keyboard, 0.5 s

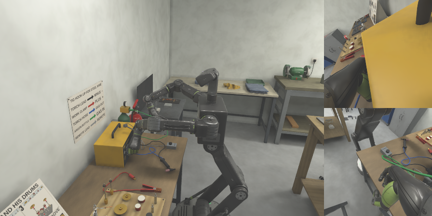R -24 832 1717, 23 91 35, 36 25 -90, 15, tips 17 26 107, 17 69 108, 6 43 74, -10 40 66, -21 39 60. L -218 898 1313, -21 98 3, 11 0 99, 2, tips 16 -35 106, 18 -58 110, 6 -45 63, -10 -44 56, -22 -42 51. Base. Camera 947, 0 38 92, 100 -1 0

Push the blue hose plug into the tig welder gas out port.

L> d3 r8 s1 z19 thumb 0 14 1 index -2 -13 -2 middle 0 2 9 ring 0 1 5 little 0 1 3
